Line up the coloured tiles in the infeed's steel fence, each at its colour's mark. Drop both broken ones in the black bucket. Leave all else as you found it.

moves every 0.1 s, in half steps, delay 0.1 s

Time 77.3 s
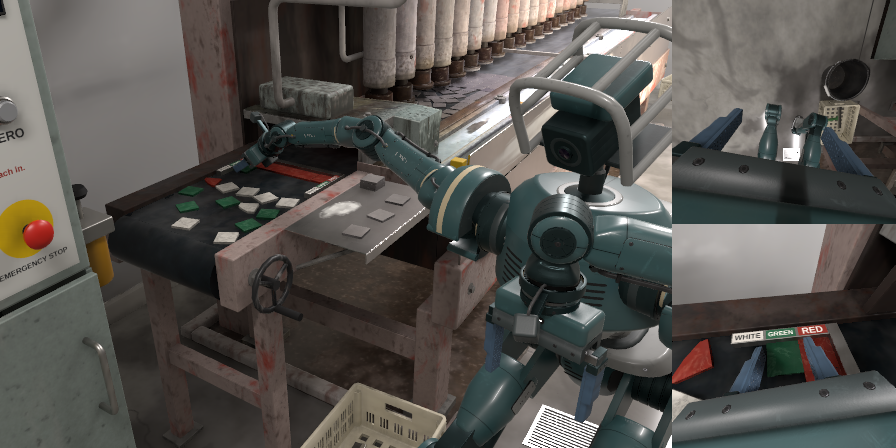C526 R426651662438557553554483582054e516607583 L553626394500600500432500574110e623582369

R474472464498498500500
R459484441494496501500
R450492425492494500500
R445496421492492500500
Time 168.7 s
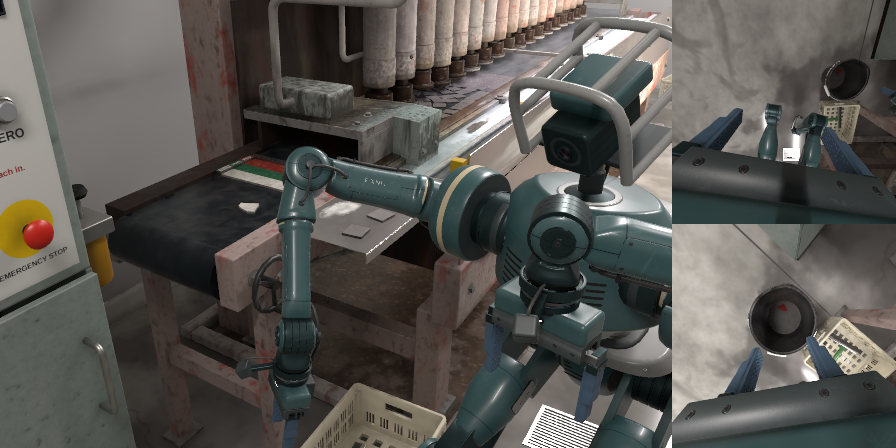C526 R466711464483598494467500594058e480601517 L553626394500600500432501574110e623582369

R497406513498506502500
R497396515498508502500
R497392515500508502500
R497390515501508504500
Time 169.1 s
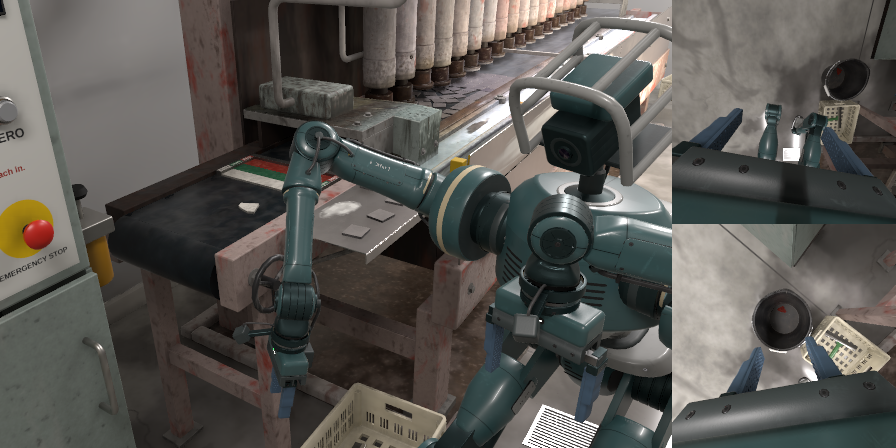C526 R466693466482598494471501596058e484592528 L553626394500600500432500574110e623582369

R499392515501508504500
R499392515500508502500e528472547
R497390513500506502500e527476543
R496390511500508502500e530474535
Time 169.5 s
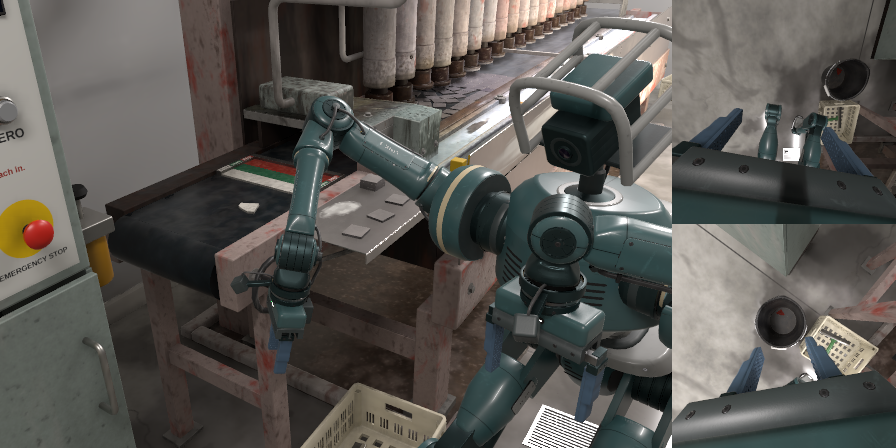C526 R466670470479598495477500597058e491583538 L553626394500600500432500574110e623582369

R498392509500508502500e530472525
R497396513500508502500e527476523
R490424543501506504500e524498546
R483456579501508504500
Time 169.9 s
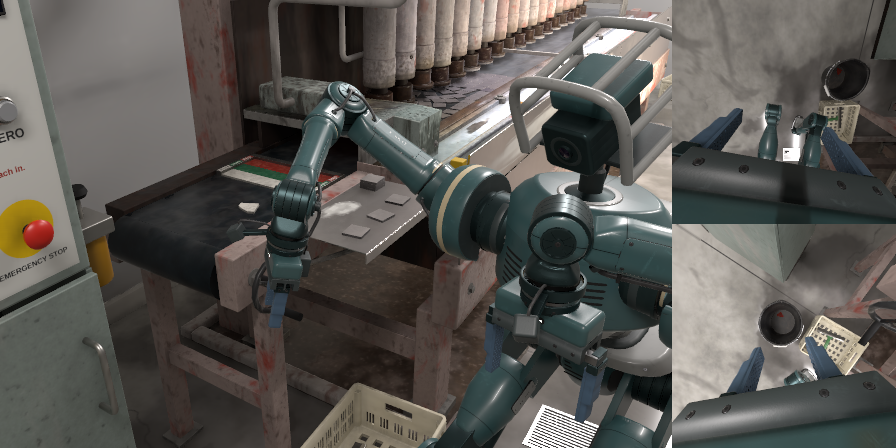C526 R465647472477597496482500598058e497578545 L553626394500600500432500574110e623582369

R480484602500508502500
R479492606500508502500
R479498606500508502500
R480500602500506502500e507622576
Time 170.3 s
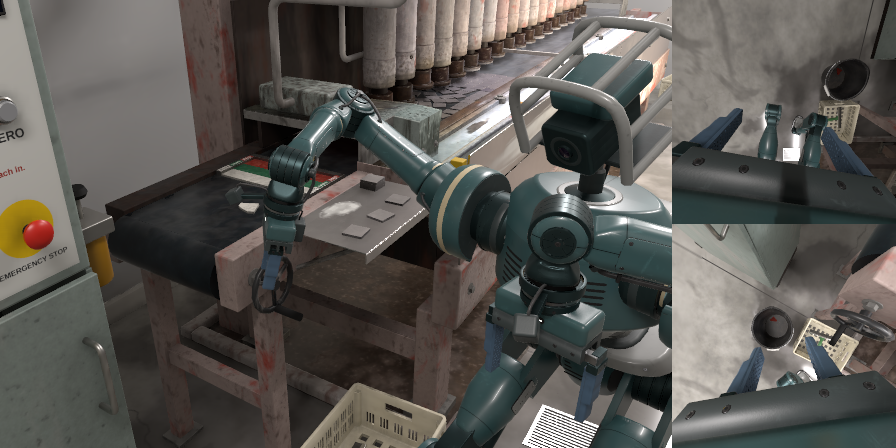C526 R461641491475597497487500599058e502588562 L553626394500600500432500574110e623582369

R484504583502506502500e494634550
R487504558e502580528
R491502545e525502523
R491500547503504504500e547458531
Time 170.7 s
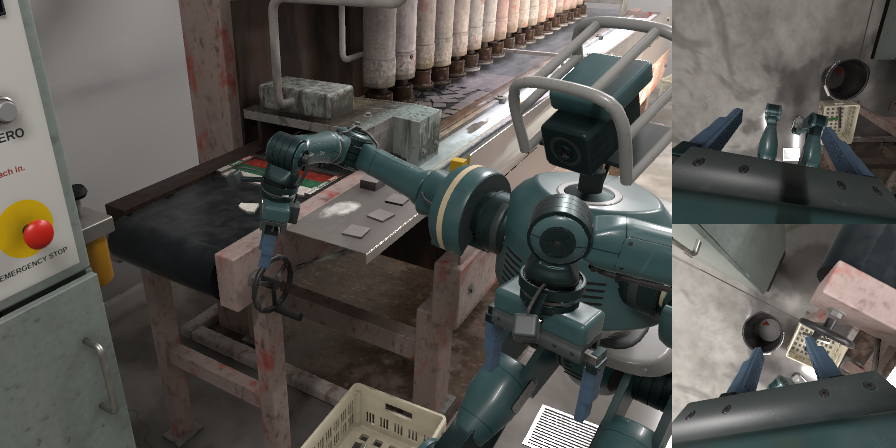C526 R458641507474597498491500600058e502610574 L553626394500600500432500574110e623582369

R492502549
R487502566500504502500
R482500591498506502500
R479498608498508502500
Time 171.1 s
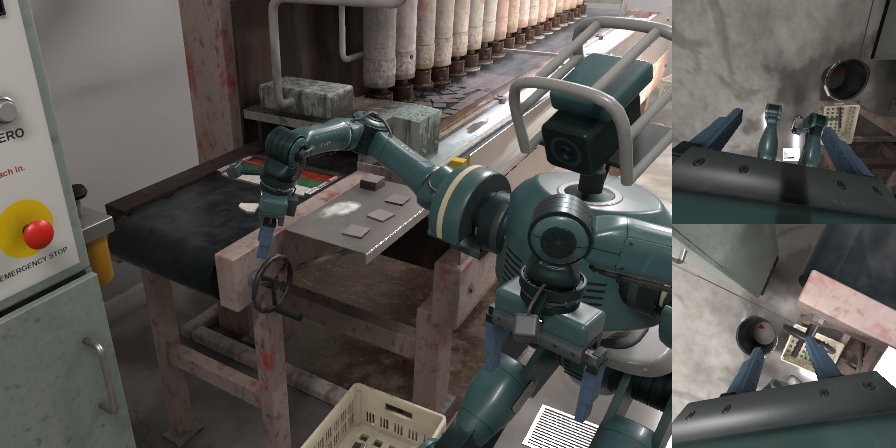C526 R456641518473596499493499600058e513602580 L553626394500600500432500574110e623582369

R480500610500508502500
R479502608500508502500
R480502610501508504500
R480502610501508504500
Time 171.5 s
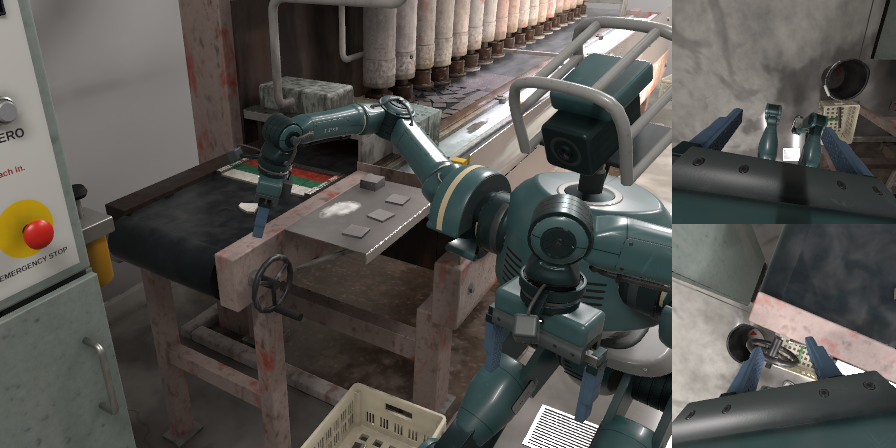C526 R452641541471596500498500600058e528596586 L553626394500600500432500574110e623582369

R479502608501508504500
R479506608500508502500
R481508608500508502500e514514509
R481514606500508502500
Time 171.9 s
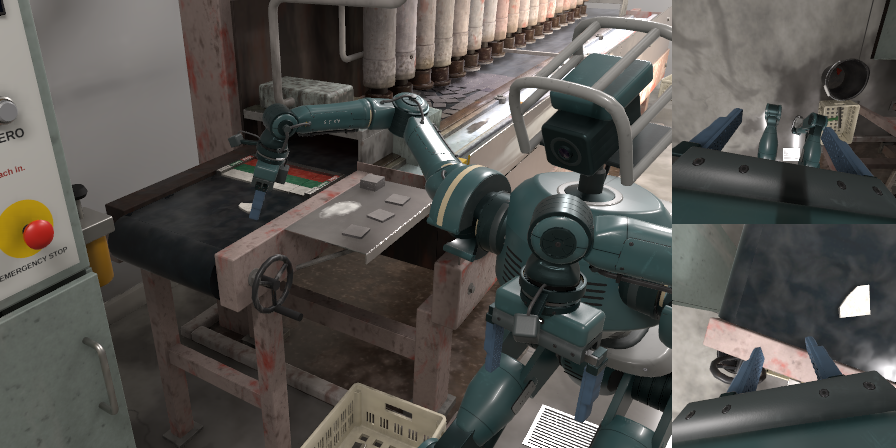C526 R447642563469595501504500600058e535596588 L553626394500600500432500574110e623582369

R480520604501506504500
R484524591501506504500
R488522570501508504500
R491518545501508504500
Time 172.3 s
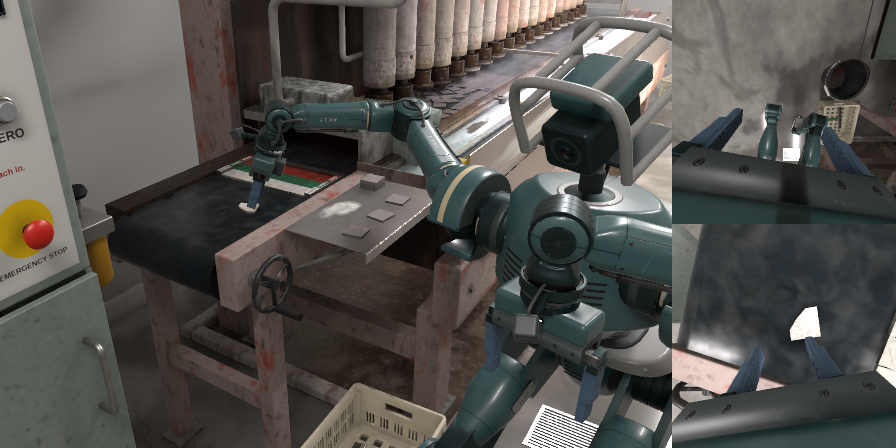C526 R444645585467594503509500600058e537599590 L553626394500600500432500574110e623582369

R495510526500508502500
R497504513500506502500
R499502504
hold
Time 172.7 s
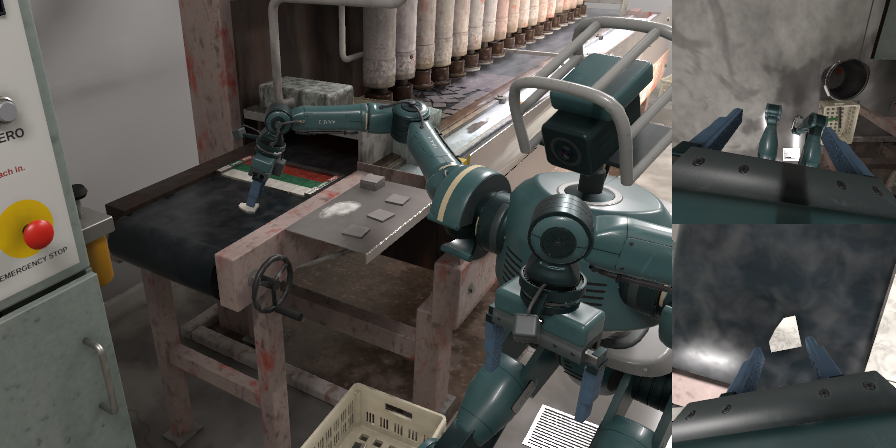C526 R442648592465594504514500599058e536600590 L553626394500600500432500574110e623582369

R500500500
hold
hold
R494512499500502500500
R488524500
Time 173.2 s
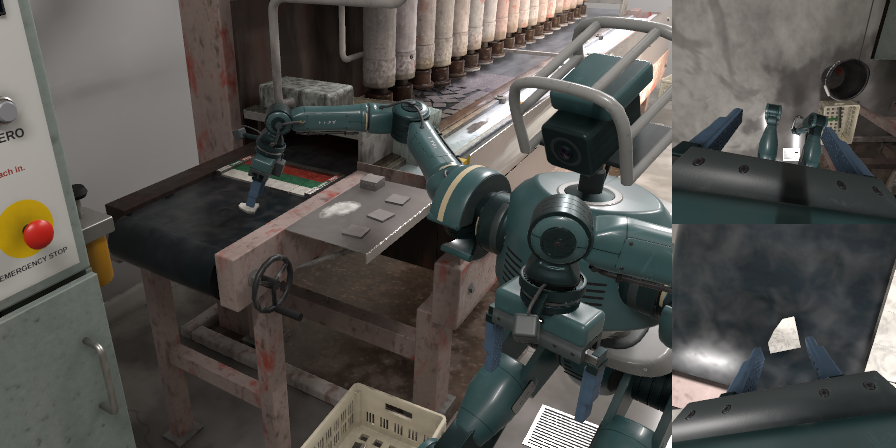C526 R442648592465594505514500599058e537600590 L553626394500600500432500574110e623582369

R488528500
R496524501
hold
hold
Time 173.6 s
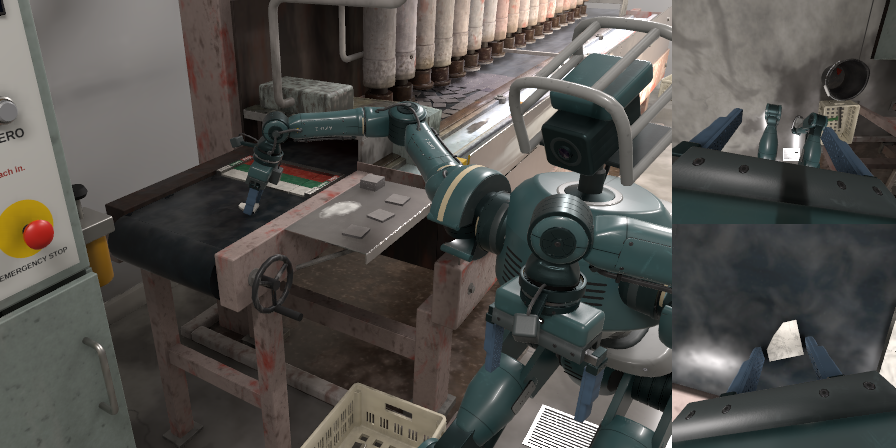C526 R440653592465594505515500599058e535601590 L553626394500600500432500574110e623582369

R500502500
R500502500500500500482
hold
hold
hold
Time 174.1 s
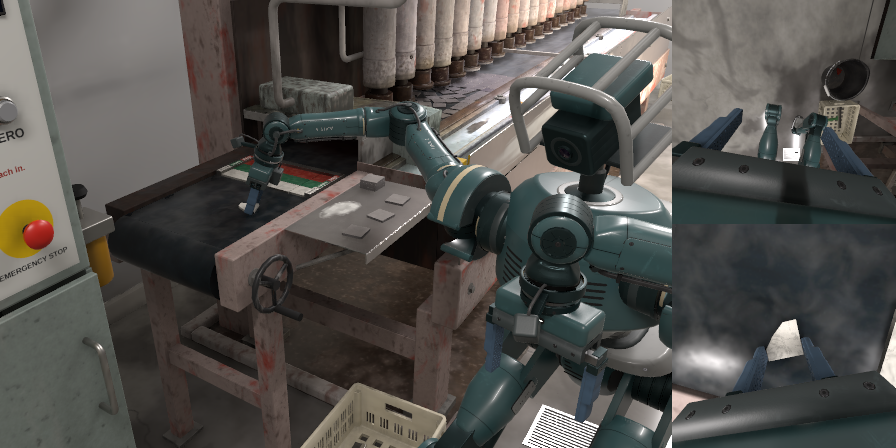C526 R440653592465594505515500599047e535601590 L553626394500600500432500574110e623582369

hold
hold
R500502500500500500493
R500502500500500500504
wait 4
R498488500
R499474496
R504464471500500498500
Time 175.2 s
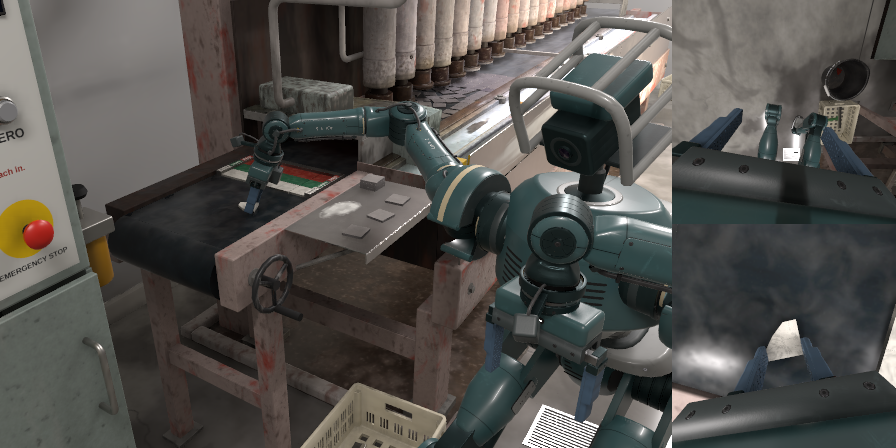C526 R440652592465594505515500599046e535601590 L553626394500600500432501574110e623582369

R512462440499500496500e499488496
R515464413501500496500e497486495
R518466400499502496500e494484493
R521476392499502494500e488484490
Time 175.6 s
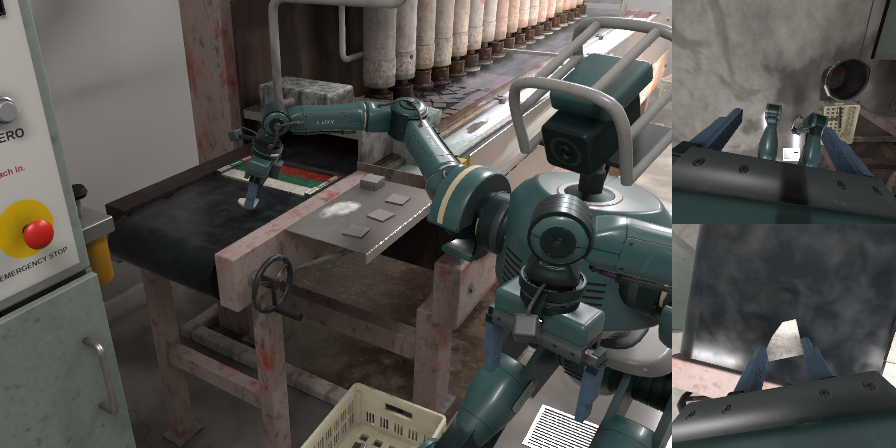C526 R443644578467594505515500599046e535599589 L553626394500600500432501574110e623582369

R520484390e480490490
R518492390499500496500
R520494390497500496500
R520498388497500495500
